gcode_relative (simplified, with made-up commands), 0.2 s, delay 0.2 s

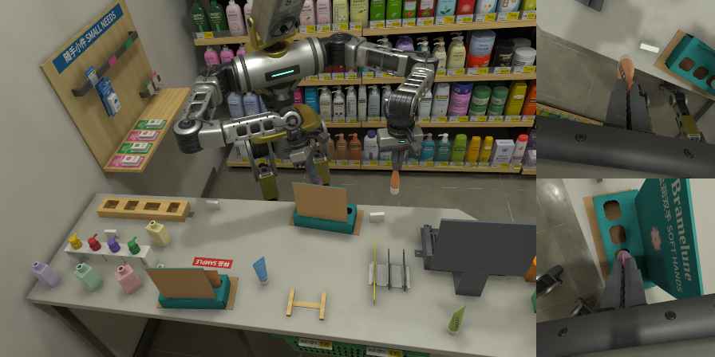R 424 -3 165, 35 19 -92, 84 -50 21, 2. L 517 214 223, 0 0 -100, -25 -97 0, 2. Base. Camera 1286 -220 1027, -73 6 -68, 22 96 -15

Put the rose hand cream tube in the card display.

T1 G91 G1 X-0.3 Y-0.2 Z-11.9 A0.0 B0.0 C0.0 S4.9
T2 G91 G1 X0.0 Y0.0 Z0.0 A0.0 B0.0 C0.0 S3.7
